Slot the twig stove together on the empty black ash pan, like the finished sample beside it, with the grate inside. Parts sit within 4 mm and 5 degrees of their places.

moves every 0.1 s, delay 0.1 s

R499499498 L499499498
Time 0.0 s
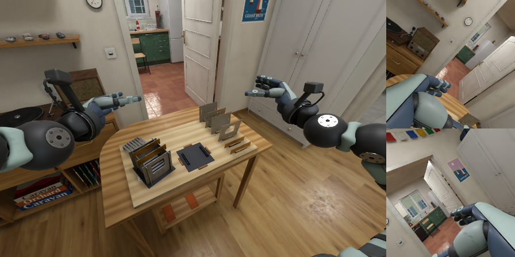C539 R545546355417501555555492583081t513490603i518589604m503590605r489590602e620580275 L459545336566507574573473437081t513510603i518411604m503411605r489410602e399529239

B501497501
B504491503
B508482506
B513472509
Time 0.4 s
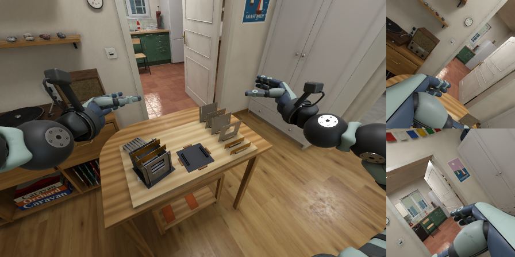C539 R545545355417501555555492583081t513490603i518589604m503590605r489590602e621580277 L459545337566507574573473437081t513510603i518411604m503411605r489410602e400529240

B516464511
B520456514
B523450516
B525445518
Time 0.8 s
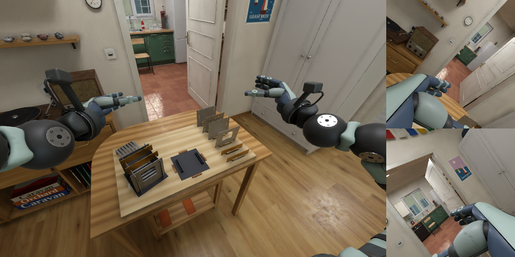C539 R545546356417501555555492583081t513490603i518589604m503590605r489590602e620580276 L459545337566508574573473437081t513510603i518411604m503411605r489410602e399529239

B526442519
B527440519
B529438520
L501500500 B528441520
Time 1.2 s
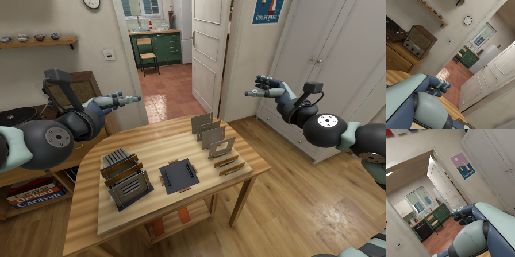C539 R545546355417501555555492583081t513490603i518589604m503590605r489590602e620580276 L459545336566508574573473437081t513510603i518411604m503411605r489410602e399529239

B527442519
B525445517
B523450516
B520457514
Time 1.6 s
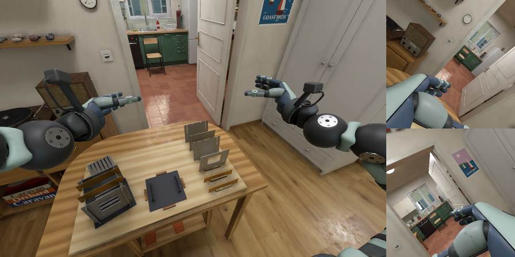C539 R544546355417501555555493583081t513490603i518589604m503590605r489590602e619579275 L458545336566508574573473437081t513510603i518411604m503411605r489410602e398529238

B516463512
B512471510
B509480507
B505490503
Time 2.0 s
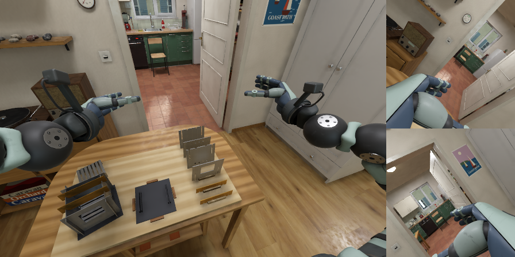C539 R544546355417501555555492583081t513490603i518589604m503590605r489590602e619579275 L458545336566508574573473437081t513510603i518411604m503411605r489410602e397529238

hold
hold
hold
hold
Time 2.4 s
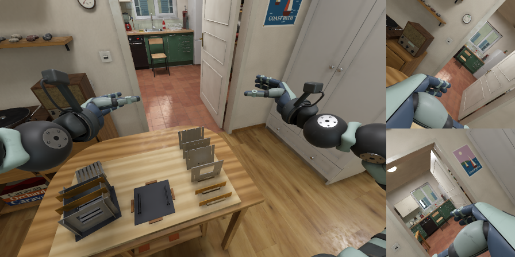C539 R544545355417501555555492583081t513490603i518589604m503590605r489590602e620579276 L459545336566507574573473437081t513510603i518411604m503411605r489410602e399529239

hold
hold
hold
hold
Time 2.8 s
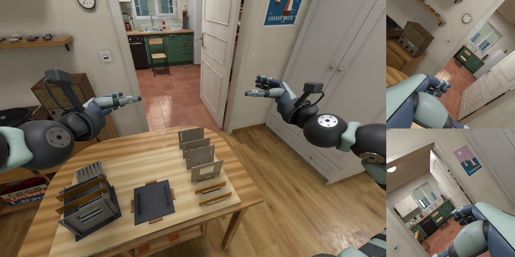C539 R545546355417501555555492583081t513490603i518589604m503590605r489590602e620580275 L459545336566508574573473437081t513510603i518411604m503411605r489410602e399529239

hold
hold
Lt500501500i500499500
Lt500506498i500493497m500496498r500498499
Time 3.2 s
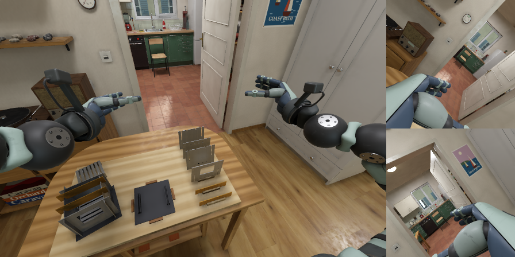C539 R545546355417501555555492583081t513490603i518589604m503590605r489590602e620580275 L459545336566508574573473437081t513510603i518411604m503411605r489410602e399529239

Lt499513493i500487493m500489494r500493496
Lt500518488i500482488m500484490r500486491
Lt499515488i500484488m500484488r500484489
Lt499509492
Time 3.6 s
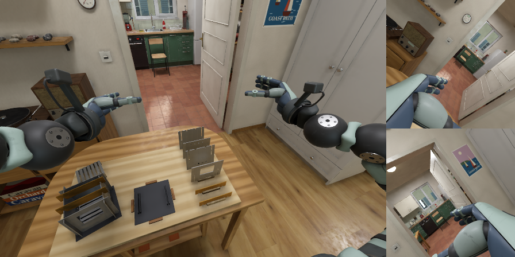C539 R545546355417501555555492583081t513490603i518589604m503590605r489590602e620580275 L459545336566508574573473437081t512527593i518395595m503396596r489398595e399529239

Lt498504496m500493495r500492494
Lt501502498i500498498m500497498r500495496
hold
L498501499500500501500t502497502i500506504m500504503r500504503
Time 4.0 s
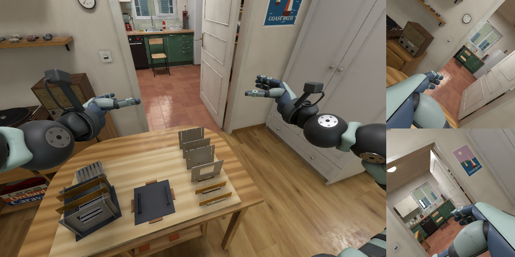C539 R545546355417501555555492583081t513490603i518589604m503590605r489590602e620580275 L459545336566508574573473437081t512531589i518390590m503390591r489389588e399529239

L495504499499501502500t501496504m500505504
L489509501496501505500t500496504m500505504r500505504
L482515502494502509500t500497503
L477520504492503512500t500499500m500501500
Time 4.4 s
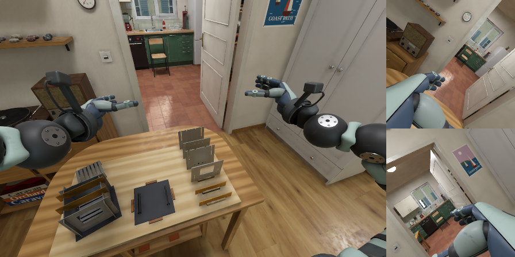C539 R545546355417501555555492583081t513490603i518589604m503590605r489590602e620580275 L455550337567517573574475438081t513527593i518396594m503395595r489394592e397531238

L473524505491503513500t500490505i500507503m500504501
L471527506490503514500t500500499i500500501m500500501
L471527505490503515500t500498502i500501501m500501501
L471527506490504516500t500490505i500506503m500504502
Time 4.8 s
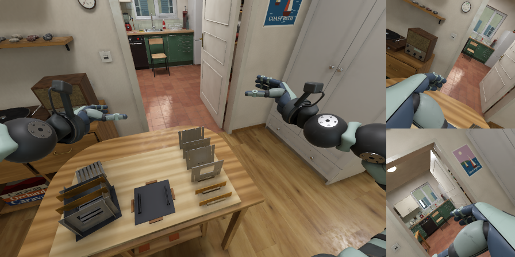C539 R545546355417501555555492583081t513490603i518589604m503590605r489590602e620580275 L443562340564540565576481437081t513524595i518397596m503396596r489395592e394534237

L472527506490504515500t500502499i500498499m500499499
L472528506490503515500i500497498m500498499
L472527506490503515500
L472527506490503515500
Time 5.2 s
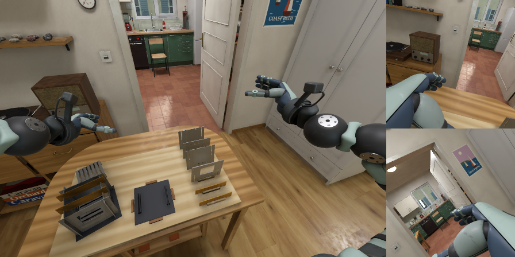C539 R545546355417501555555492583081t513490603i518589604m503590605r489590602e620580275 L431574343556563554575489435081t513524595i518397595m503396596r489395592e394536239

L472527506490503515500
L472528507490503516500
L473528507490503515500
L474528506490504515500e508504519
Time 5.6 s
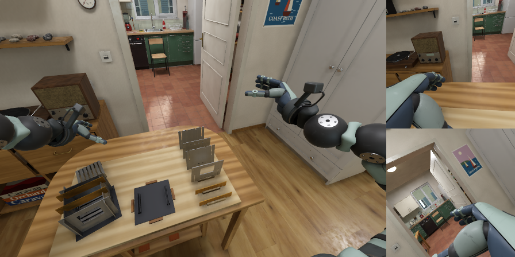C539 R545546355417501555555492583081t513490603i518589604m503590605r489590602e620580275 L418587345542582540574495433081t513525594i518396594m503395596r489395592e396536245

L473527506490504515500e508505520
L472528506490503515500e510505521
L473528507490503515500
L474528507490503515500
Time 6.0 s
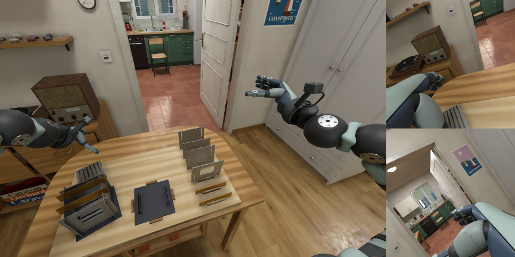C539 R545546355417501555555492583081t513490603i518589604m503590605r489590602e620580275 L406600348524594524571500430081t513525594i518396594m503395596r489395592e400538253

L474529507490503516500
L474530507491503515500
L473532506491503515500
L475536505491503514500
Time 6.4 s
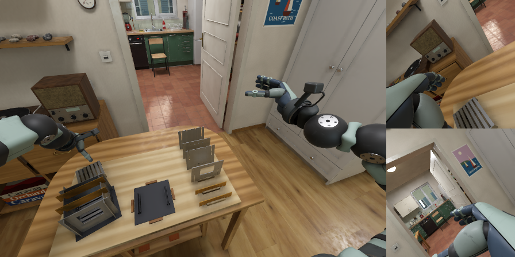C539 R545546355417501555555492583081t513490603i518589604m503590605r489590602e620580275 L394614350503600508567505426081t513525594i518396594m503395596r489395592e406542263

L479541504493503511500
L485543503495502508500
L491542501497501505500
L496534500
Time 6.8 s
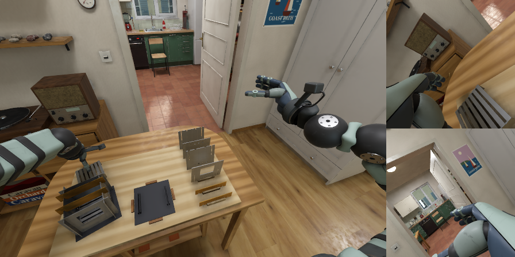C539 R545546355417501555555492583081t513490603i518589604m503590605r489590602e620580275 L387632352490600500564506423081t513525594i518396594m503395596r489395592e410552271

L498522498500500501500
L500511498
L500504498
hold
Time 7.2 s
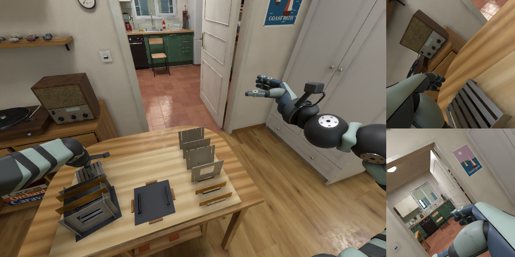C539 R545546355417501555555492583081t513490603i518589604m503590605r489590602e620580275 L387638352489599499564506423081t513525594i518396594m503395596r489395592e410556273

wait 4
L499499498
hold
hold
L500499498
hold
hold
L499505499
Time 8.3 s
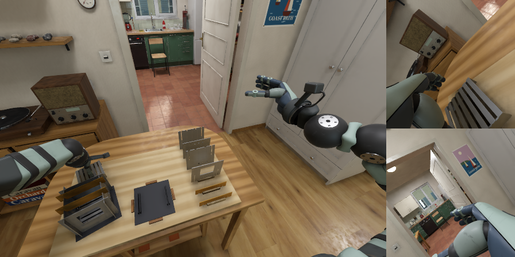C539 R545546355417501555555492583081t513490603i518589604m503590605r489590602e620580275 L386638352489599499564506423081t513525594i518396594m503395596r489395592e409556273

L500511499
L500520498
L500524498
L500522498
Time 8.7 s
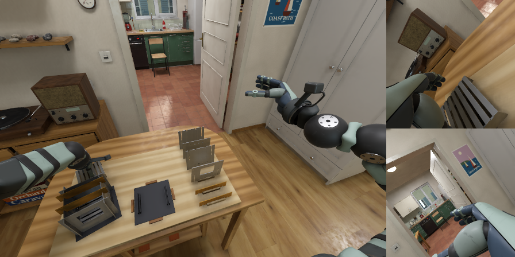C539 R545546355417501555555492583081t513490603i518589604m503590605r489590602e620580275 L386644352489599499564506423081t513525594i518396594m503395596r489395592e410561275

L499514499
L499507499
hold
hold
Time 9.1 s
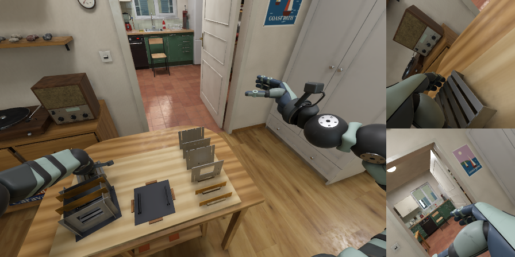C539 R545546355417501555555492583081t513490603i518589604m503590605r489590602e620580275 L387650352489599499564506423081t513525594i518396594m503395596r489395592e410563275

hold
Lt487497502i500506505m500507506r500507506
Lt487487506i501512506m500513505r499516507
Lt488478508i501513506m500514505r499516506
Lt495478507i501506504m500515504r500513505
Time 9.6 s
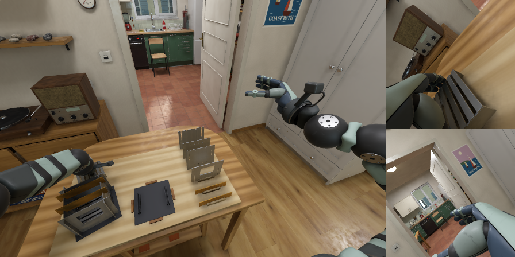C539 R545546355417501555555492583081t513490603i518589604m503590605r489590602e620580275 L386650352489599500564507423081t502519598i518403599m503404600r489404598e410563275

Lt498477505i499507504m500512504r501503503
Lt495476503i499513504m500513503r501515503
Lt494474501i499517504m500514502
Lt493470499i500515504
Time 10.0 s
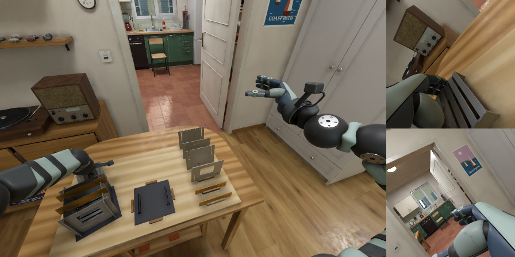C539 R545546355417501555555492583081t513490603i518589604m503590605r489590602e620580275 L386649352489599500564507423081t497510600i518408602m503409603r489409600e410563276

Lt498464500
Li500511503
Lt502467502
Lt504468502i499513503r500516503
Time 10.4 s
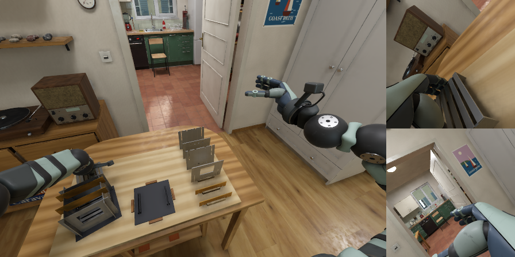C539 R545546355417501555555492583081t513490603i518589604m503590605r489590602e620580275 L386650352489599500564507423081t492508599i519408602m504408603r489408599e410563276

L500500498
L500494498
L500487499e498495497
L504477500500503500500
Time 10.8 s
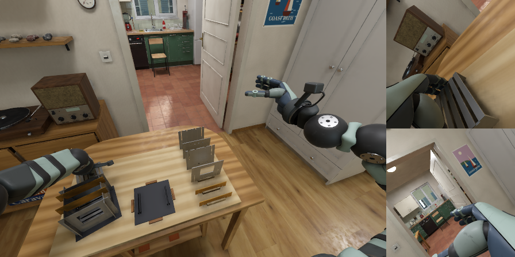C539 R545546355417501555555492583081t513490603i518589604m503590605r489590602e620580275 L387647351489599499564506423081t494508600i519407601m504407603r489407599e409562275

L510471500500506500500
L520475500499510500500
L529485500499513500500
L536492502500516500500
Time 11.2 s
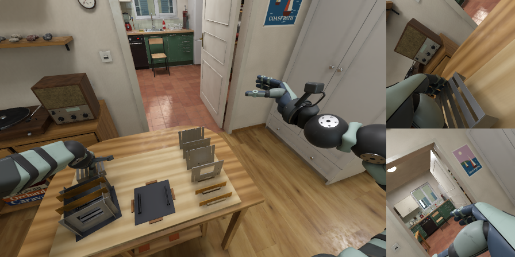C539 R545546355417501555555492583081t513490603i518589604m503590605r489590602e620580275 L395638352489599500552506415081t495507600i519406601m504407603r489406599e409554272

L540494503500519500500
L540495502500519499500
L541495501500520499500
L538495500501519500500
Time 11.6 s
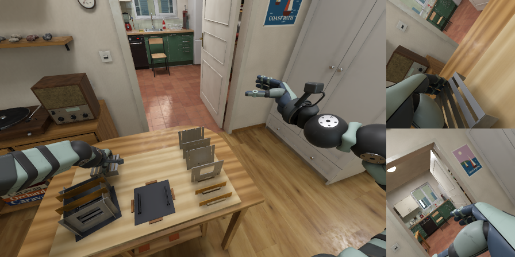C539 R545546355417501555555492583081t513490603i518589604m503590605r489590602e620580275 L412636354490599503526505404081t495507600i519406601m504407603r489406599e411550272

L536495498501519500500e500498499
L531496493500519499500e496498496
L525497489500520499500
L521497485500520500500
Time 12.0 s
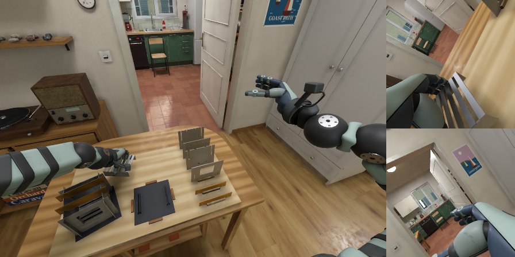C539 R545546355417501555555492583081t513490603i518589604m503590605r489590602e620580275 L426635352491599506498506400081t495507600i519406601m504407603r489406599e410548270

L519498482500519500500
L517499481500519500500
L517499482500519499500
L517499482500519499500
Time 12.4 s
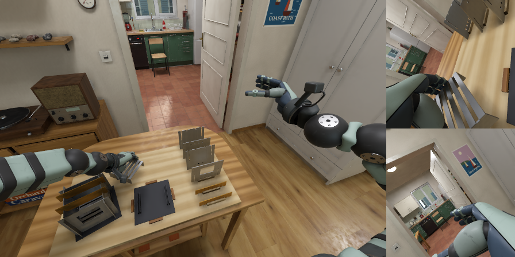C539 R545546355417501555555492583081t513490603i518589604m503590605r489590602e620580275 L435635345493599508469506405081t495507600i519406601m504407603r489406599e407546266

L517499482500519500500
L517498481500519500500
L517498482500519500500
L517499482500519500500
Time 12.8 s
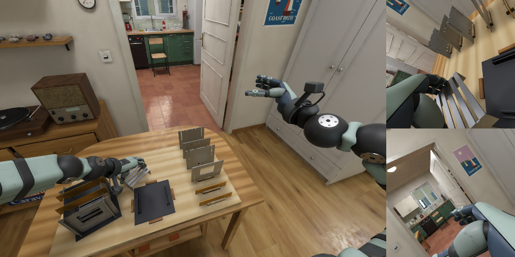C539 R545546355417501555555492583081t513490603i518589604m503590605r489590602e620580275 L443634338496599510443505418081t495507600i519406601m504407603r489406599e405544263

L517499482500519500500
L517499481500520499500
L517498482500519499500
L517499482500519500500
